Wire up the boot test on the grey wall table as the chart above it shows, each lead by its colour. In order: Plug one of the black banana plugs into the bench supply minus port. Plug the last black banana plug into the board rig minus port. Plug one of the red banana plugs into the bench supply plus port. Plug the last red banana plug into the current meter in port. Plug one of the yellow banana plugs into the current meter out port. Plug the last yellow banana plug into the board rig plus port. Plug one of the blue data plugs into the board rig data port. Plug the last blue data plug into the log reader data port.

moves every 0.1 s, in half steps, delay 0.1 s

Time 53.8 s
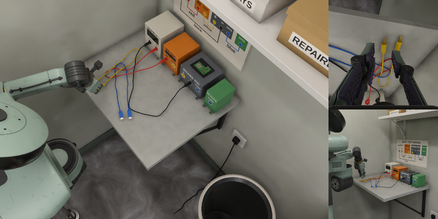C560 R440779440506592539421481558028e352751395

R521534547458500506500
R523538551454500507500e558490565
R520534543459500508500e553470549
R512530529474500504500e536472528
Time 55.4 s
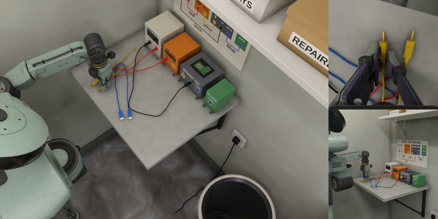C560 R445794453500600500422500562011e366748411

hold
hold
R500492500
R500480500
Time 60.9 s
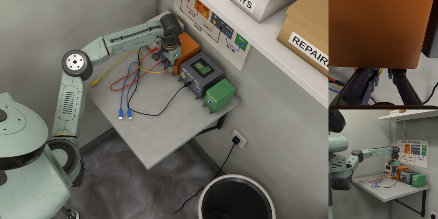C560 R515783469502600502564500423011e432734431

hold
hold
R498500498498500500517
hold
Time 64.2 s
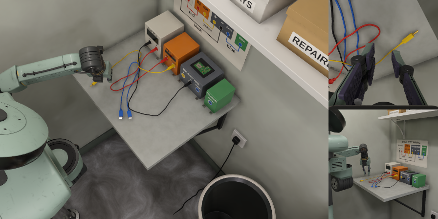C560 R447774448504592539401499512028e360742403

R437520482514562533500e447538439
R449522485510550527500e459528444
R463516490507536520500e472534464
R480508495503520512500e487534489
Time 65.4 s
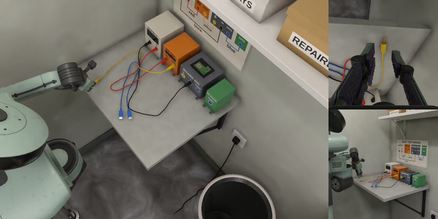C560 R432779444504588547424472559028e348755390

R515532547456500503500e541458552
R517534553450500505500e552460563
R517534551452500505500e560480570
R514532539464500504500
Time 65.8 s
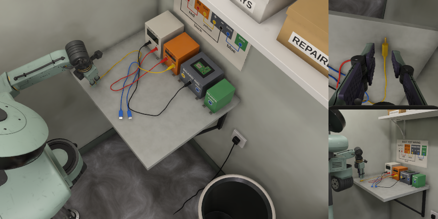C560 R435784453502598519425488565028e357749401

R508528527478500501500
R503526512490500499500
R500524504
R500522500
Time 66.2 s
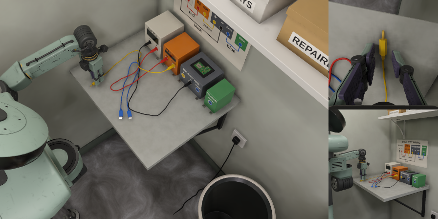C560 R437790459500600500425501566028e364750410

R500514500500500500472
R500506500
hold
hold
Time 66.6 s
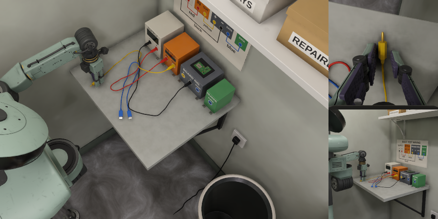C560 R437793459500600499425501566024e364752410

hold
hold
hold
hold
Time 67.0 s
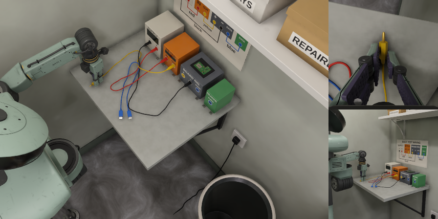C560 R437794459500600499425500566011e364752410

hold
hold
R500490500
R500478500
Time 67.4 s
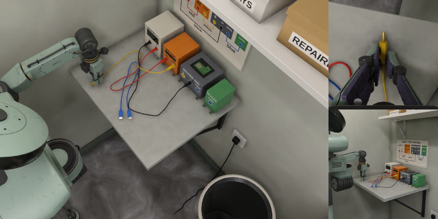C560 R437794459500600499425501566011e364752410

R502456500500498500500e508468500
R506442498500494500500e510456499
R520440497500480500500e518432497
R534448496500462500500e526428499
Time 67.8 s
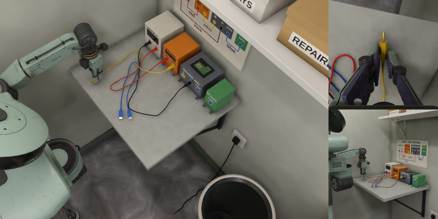C560 R437786459500600500424501565011e365747410

R552466495500444500500e535440510
R566484494500430500500
R575494492500422500500
R575498492500420498500
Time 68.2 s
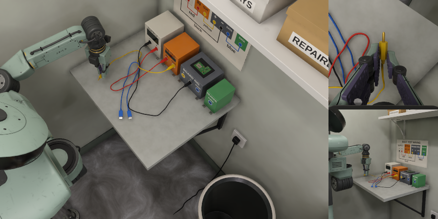C560 R447778457500600500405500533011e372734412

R575500492500418498500
R575500492500418500500
R577500490500418500500e556490529
R577500490500418498500e552506531
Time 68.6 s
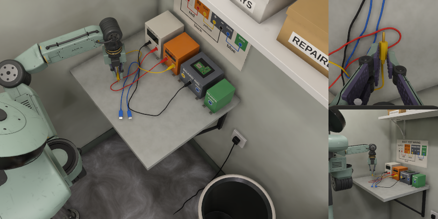C560 R463778456500600500403500475011e383729417

R577500492500418498500e556504529
R575500492500418500500e560508530
R577500490500416500500e563502526
R577500492500418498500e563494520
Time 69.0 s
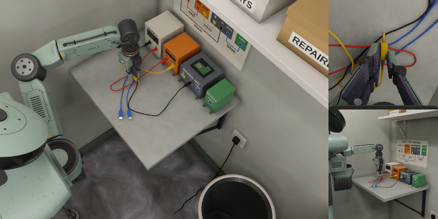C560 R479778454500600500433500426011e395730423

R575498492500418498500e563500520
R575500490500418500500e565502518
R577502490500418500500
R577500492500418500500e567504512
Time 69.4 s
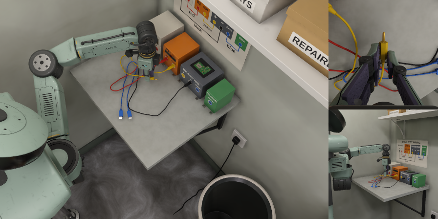C560 R495778452500600499486499401011e409730427

R575498492502420498500e567510512
R571502492500424498500e564498504
R562506496500434498500
R552510499500448500500
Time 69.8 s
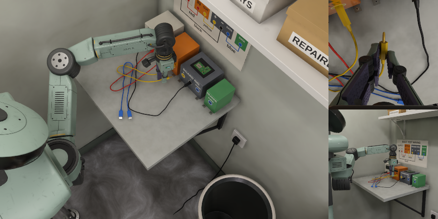C560 R508778451500600500535500406011e423730429

R538518506500470500500
R525524509502486498500
R514522509
R508514506
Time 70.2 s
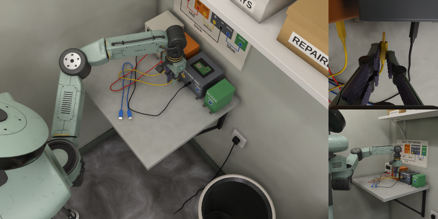C560 R519782451500600500563500422011e432731429

R504506502500500500500
hold
hold
hold
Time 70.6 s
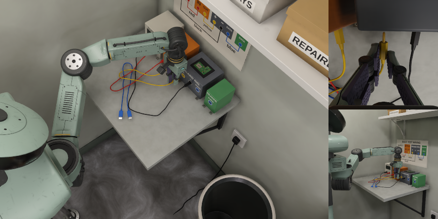C560 R520783452500600500563500422011e432732430

hold
R506500504498498500500
R512500507498496500500
R512500507
R510500507
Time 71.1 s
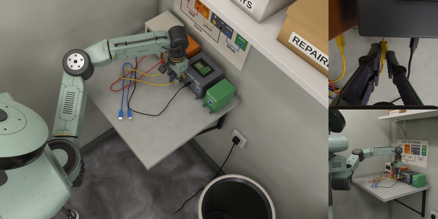C560 R521783453500600499564499423011e434732430

R508500506
R510500507
R512500509
R513500511502500500500e516496497
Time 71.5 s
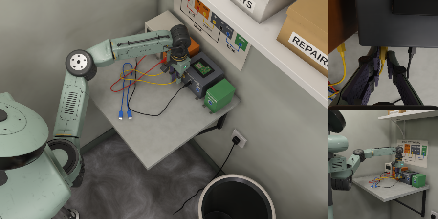C560 R523783454500600499564499424011e436733430

R513500513
R513500511
R513500511
R513500511
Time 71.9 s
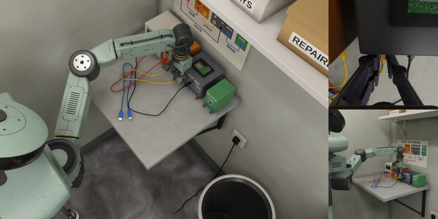C560 R524783455499600499564500423011e439733429

R510500509
R508500506
R502500502
R498500498
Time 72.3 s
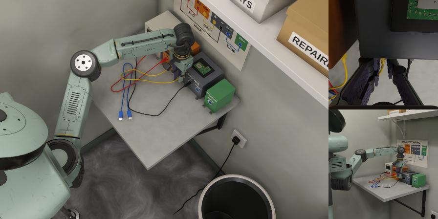C560 R525783456499600499564500423011e440733429

R496500498
hold
hold
R498500498498500502517
hold
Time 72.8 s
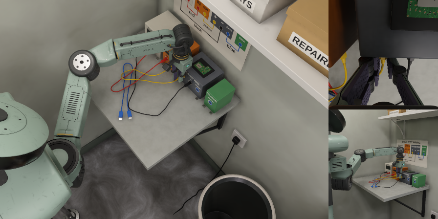C560 R525783456501600500564500423011e439733429

R498500498500500500500
hold
hold
hold
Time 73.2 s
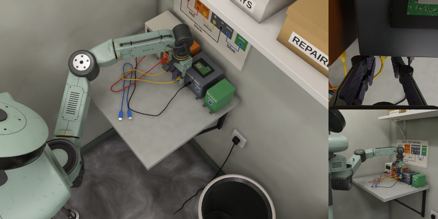C560 R524783455500600500564500423027e439733429

R500494500
R498486500
R492474494
R483460487e484472491
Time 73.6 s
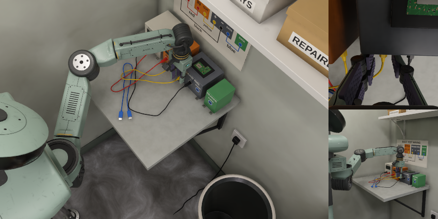C560 R524783455500600500564500423028e439732429

R473458478500506500500
R466468472502516500500
R458484466502532498500
R450494457504550498500
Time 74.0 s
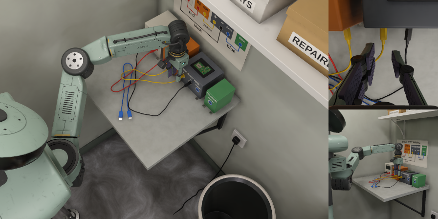C560 R520775452500600500562500422028e433727428

R443498451508566498500e424502500
R441500449510574499500e422502496
R437500446510578501500e420506493
R437500444510578503500e424514494
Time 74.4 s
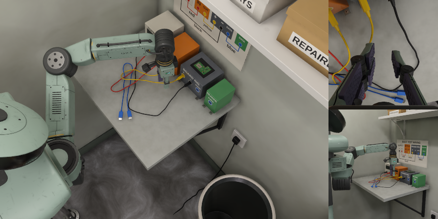C560 R508774442504600506522505403028e417727428

R437500444510578503500e426522494
R437500444512578503500e430524492
R435502444512578505500e432528490
R435502444514578507500e437528488
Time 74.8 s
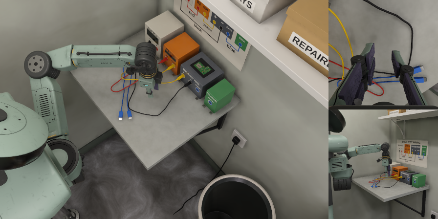C560 R495773431508599512468514406028e402731426

R437502444514578509500e441528487
R437502444516578509500
R439506446516574509500e445534485
R445510453514566509500e442510471
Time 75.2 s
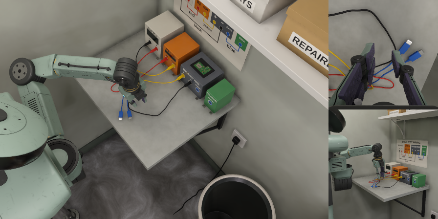C560 R483774420511598517427519434028e389737423

R456510461512554509500e452500471
R469506474508536506500
R483504485504520504500
hold
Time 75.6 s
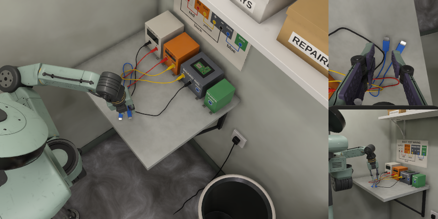C560 R473775411514597522406520473028e379739418

hold
hold
R502504502496500502495
R504508502492500506500
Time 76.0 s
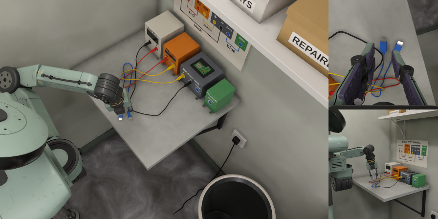C560 R472776410514597522404519479028e378740418

R510516505485500509500
R514520507481500513500
R516524509477500515500
R514526507479498515500e533502520
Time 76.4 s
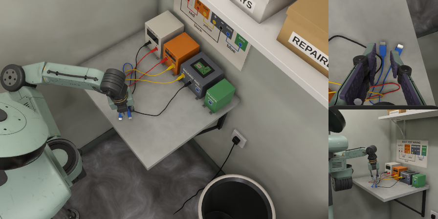C560 R473779411508599512403511477023e383741421

R512530507483498511500e523502513
R506536504490500507500
R502544500
R500548500
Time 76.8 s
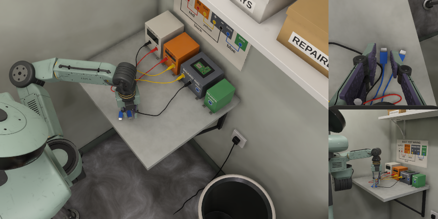C560 R476785412500600500403500476023e388742424

R498540508
R495526518
R492512530
R492504538e488506495
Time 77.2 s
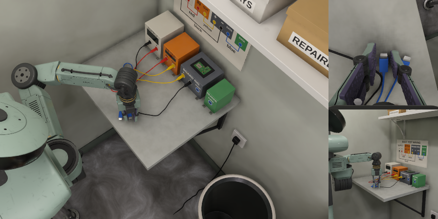C560 R475793414500600500403500476023e387747425

R492500536e488504495
R495502524e492504498
R497502514e494500498
Re498500500
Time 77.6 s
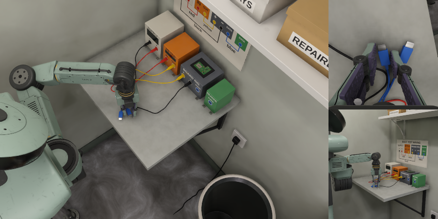C560 R474793420500600499403500476023e385749425

hold
hold
hold
R500502500500500500477
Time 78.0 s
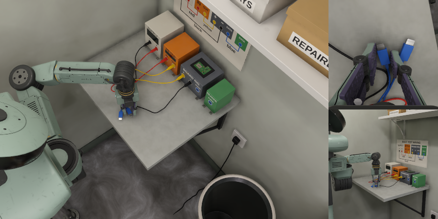C560 R474793421500600500403500476023e385749424

hold
hold
hold
hold
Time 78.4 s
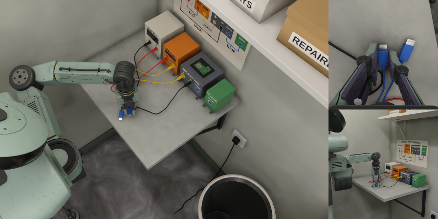C560 R474794421500600500403500476016e385749424

hold
hold
hold
hold
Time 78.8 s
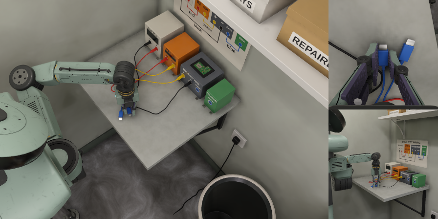C560 R474794421500600500403500476015e385749424

hold
R501498490
R505498478
R510498465
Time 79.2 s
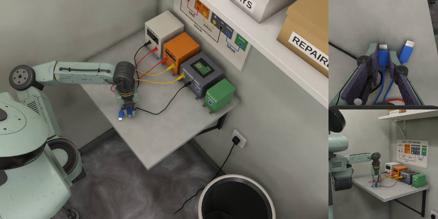C560 R474793420500600500403500476015e385749424

R511498457e514484503
R510500459
R508502466
R505502482
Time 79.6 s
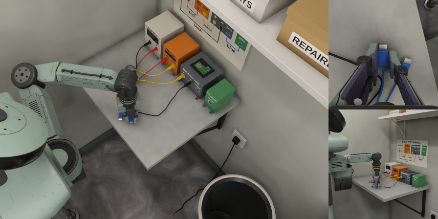C560 R476793412500600500403500476015e388746425

R500502494498500500511
hold
hold
R500500500
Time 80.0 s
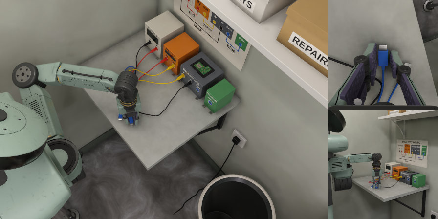C560 R476793410500600499403500476025e388746426

hold
R500500508
R497500514
R495500518
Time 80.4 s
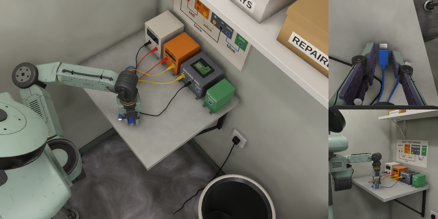C560 R476793411500600499403500476026e388746426

R495500518
hold
R500502504
hold
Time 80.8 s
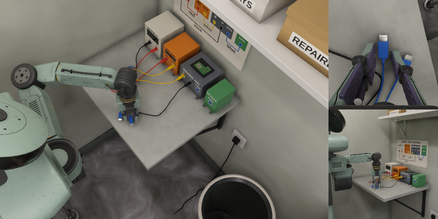C560 R475793414500600499403500476026e387747425

R500500500502500500474
hold
R500500500500500500500
hold
hold
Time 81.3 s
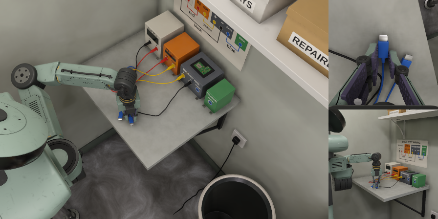C560 R475793414500600500403500476016e387747425

hold
hold
hold
hold
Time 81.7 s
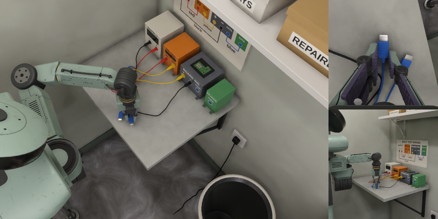C560 R475793414500600500403500476015e387747425

hold
R500492500
R500478500
R502458500500498500500
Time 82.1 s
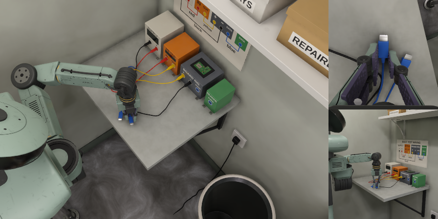C560 R475792414500600500403500476015e387747425

R506442502500494500500e510466497
R520438507500482500500e522452497
R533446512500466500500e534446498
R553462517500446502500e548444503
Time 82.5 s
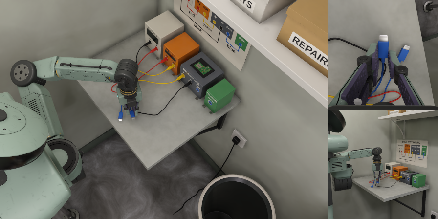C560 R477782415500600500404500471015e389741425

R567480522500432500500e560446503
R577492524500424500500e566450504
R575500526500422500500e569478512
R577500526502420500500e573494516
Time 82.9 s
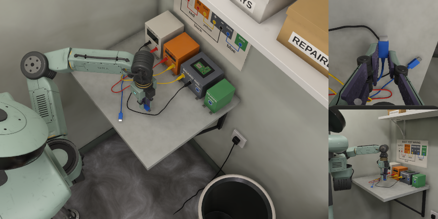C560 R490777419499600499426499432015e401730425

R579502527502420498500e575496514
R579500525502420498500e575506514
R579500525502420500500
R579504527502420500500
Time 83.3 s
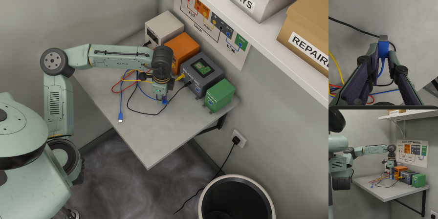C560 R508777424499600499482499402015e417729428

R577502526502422500500e574504502
R575500524502424498500e572512502
R573502524502426498500e570506496
R563508522502438500500e561498491
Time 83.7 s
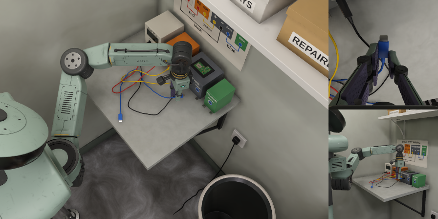C560 R522777429498600499531500405015e433729429

R553512519502452500500
R537520518502472498500
R523524515502488498500
R513522511
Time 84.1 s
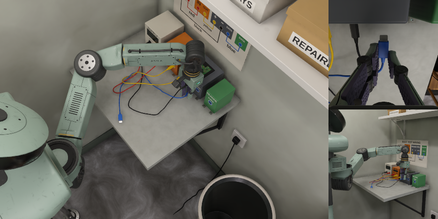C560 R533780434498600500562501422015e445730427

R508514504
R504506502
hold
R500500500
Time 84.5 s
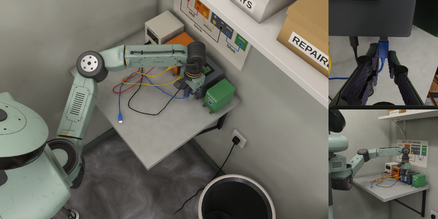C560 R535783435499600500563501422015e446732428

hold
R500500500
R506500502500498498500
R510500507500498496500
R510500507500498496500
R508500506
